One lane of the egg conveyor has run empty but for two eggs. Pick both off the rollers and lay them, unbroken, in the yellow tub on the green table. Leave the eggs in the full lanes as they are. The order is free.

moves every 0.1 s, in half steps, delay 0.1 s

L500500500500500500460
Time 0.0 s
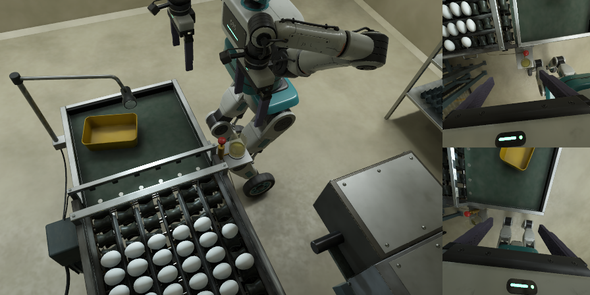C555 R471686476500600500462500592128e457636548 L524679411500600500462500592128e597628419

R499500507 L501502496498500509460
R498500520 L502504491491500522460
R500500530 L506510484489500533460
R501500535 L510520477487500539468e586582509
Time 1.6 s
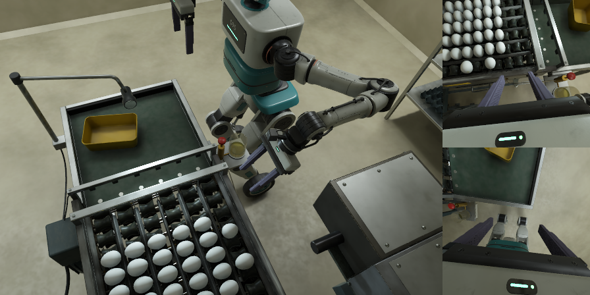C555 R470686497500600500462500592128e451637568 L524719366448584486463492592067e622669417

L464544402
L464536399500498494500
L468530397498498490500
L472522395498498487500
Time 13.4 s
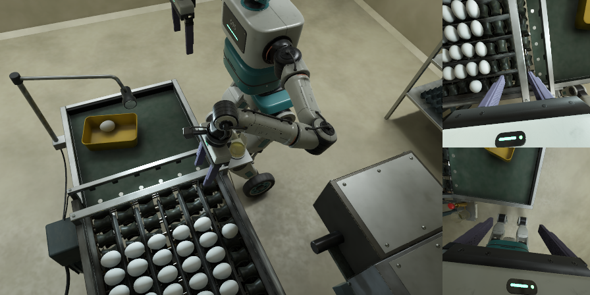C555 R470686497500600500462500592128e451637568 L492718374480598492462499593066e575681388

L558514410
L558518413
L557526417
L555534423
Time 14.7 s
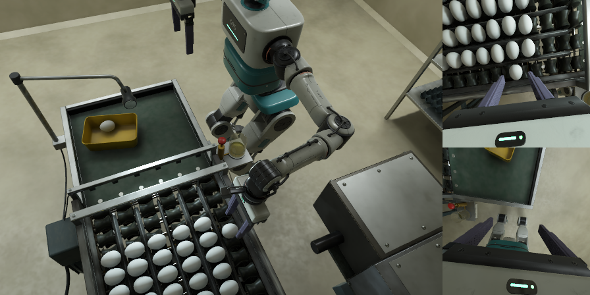C555 R470686497500600500462500592128e451637568 L516730340481598492462500592066e586679391

hold
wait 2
L493518499500500500497
L489538498
L488550495
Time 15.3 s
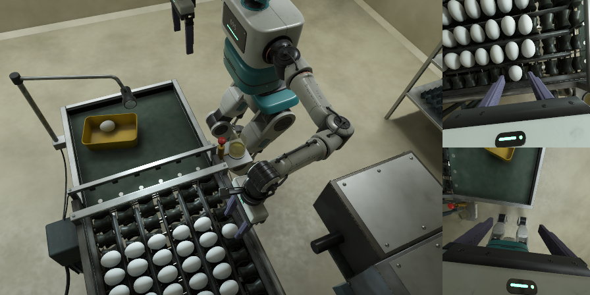C555 R470686497500600500462500592128e451637568 L515732340481598492462500593066e586679391

L491548495
L493534496500500500497
L496520499500500500497
L499508499500500500497
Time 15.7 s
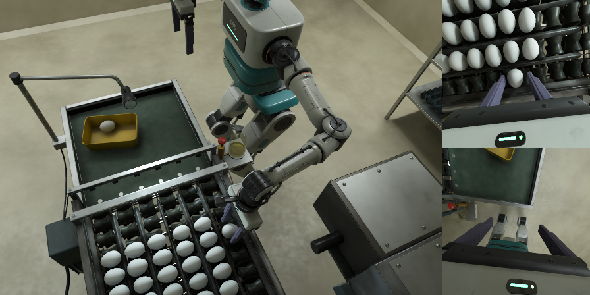C555 R470686497500600500462500592128e451637568 L513741339481598492462500593060e585680391

L500502500500500500497
L500500500500500500497
L500500500500500500497
L501500499500498500497
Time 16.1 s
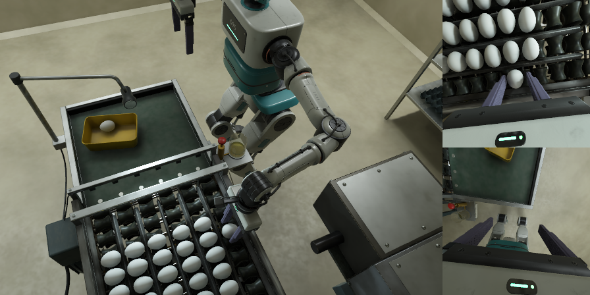C555 R470686497500600500462500592128e451637568 L513742339481598492462500593054e585680391

L500500500500500500497
L500500500500500500497
L500500500500500500497
L500500500500500500497
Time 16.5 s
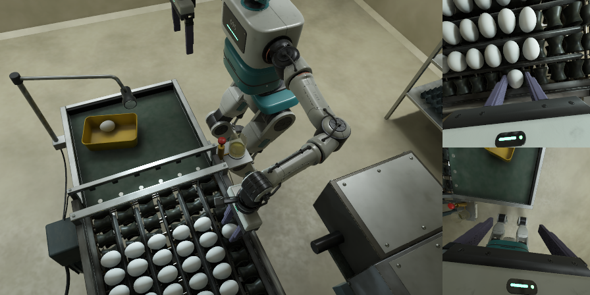C555 R470686497500600500462500592128e451637568 L513742339481598492462500592048e585680391

L499500501500500500497
L499500501500500500497
L497500503500500500497
L497502503500500500497
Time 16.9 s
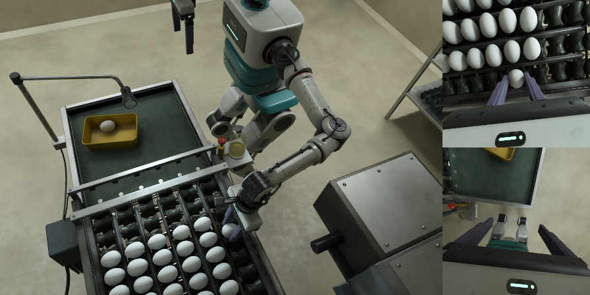C555 R470686497500600500462500592128e451637568 L513742338481598492461500592045e585680391

L497502503501500501497
hold
L497502503501502499497
hold
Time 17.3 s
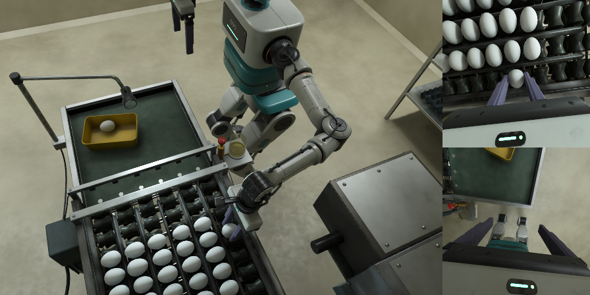C555 R470686497500600500462500592128e451637568 L513742338481598492461500592044e585680391

hold
L497476503501500501500
L493448505
L482422514
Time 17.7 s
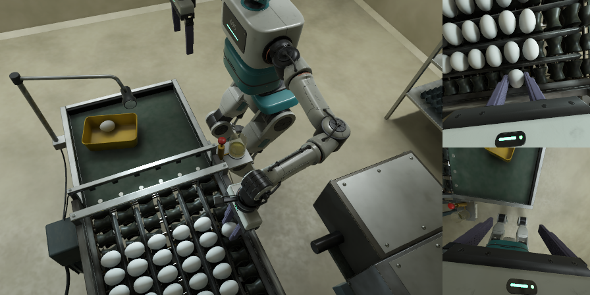C555 R470686497500600500462500592128e451637568 L513738339481598492462500592044e584680390

L468414530
L454428552
L443448570
L438464582499502504500e481498494
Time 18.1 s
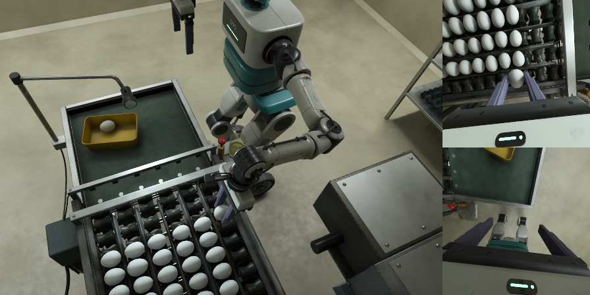C555 R470686497500600500462500592128e451637568 L503721350481598492462500592044e577681389

L436474588499504507500e486496495
L436482590498506509500e486500495
L433486591498508511500e483504495
L433490591498508511500e476502494
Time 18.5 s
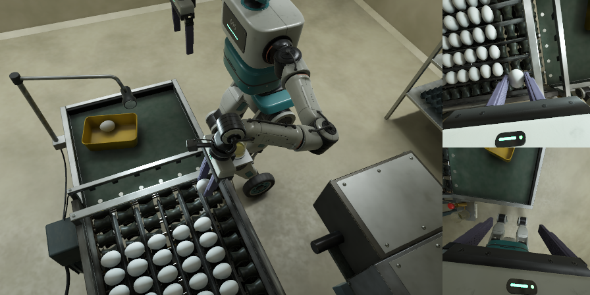C555 R470686497500600500462500592128e451637568 L491717366476597490465501594044e575681388

L436492590498508511500
L435494592498508514500
L436496593498510514500
L435496592497510513500
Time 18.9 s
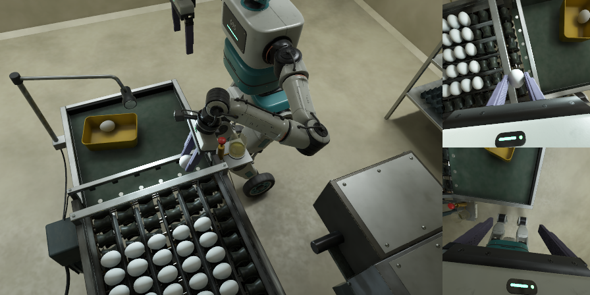C555 R470686497500600500462500592128e451637568 L476715387466594490470500595044e569682387

L433496591497510513500
L432498589497510516500
L432502589497510516500e441508504
L432506589495510514500e435508507
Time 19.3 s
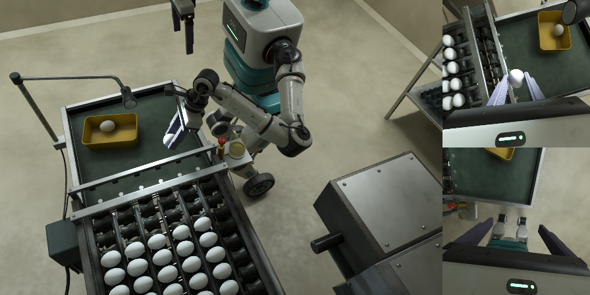C555 R470686497500600500462500592128e451637568 L460715409455588489478500598044e553684387

L429508587495510514500e427510513
L429516584498508514500
L427522582497508513500
L426528578497508513500
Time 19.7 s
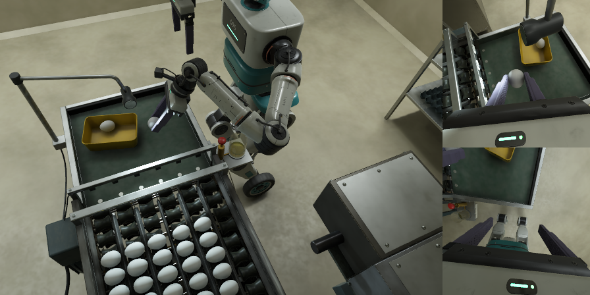C555 R470686497500600500462500592128e451637568 L446717425446584490483501599044e541686390

L425534573497508513500
R500500500 L426546563498506511500
L427552556498506509500
L440548541498504506500
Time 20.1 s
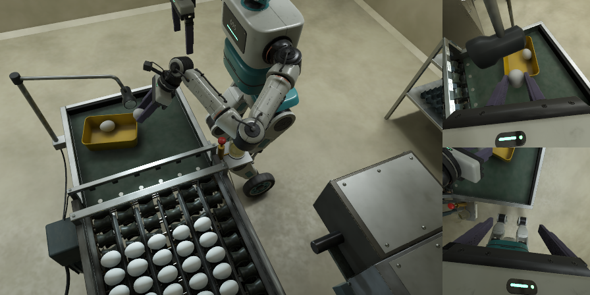C555 R470686497500600500462500592128e451637568 L428727442439579491489503599044e522694399

L460538524499502504500e476516519
L478524510500502503500
L487512502
hold
